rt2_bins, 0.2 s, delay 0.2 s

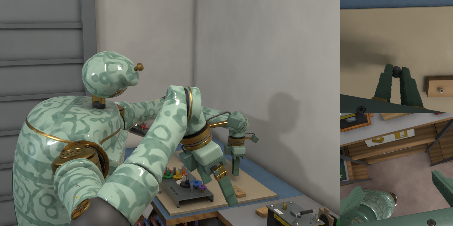R 399 -293 316, 39 14 -91, 34 -94 0, 110. L 566 433 56, 0 1 -100, 10 -100 0, 14. Base. Camera 292 -1085 680, 0 97 -24, 100 0 0

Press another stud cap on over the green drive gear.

0 128 128 128 128 128 128 0 95 124 146 128 128 130 255 128 128 128
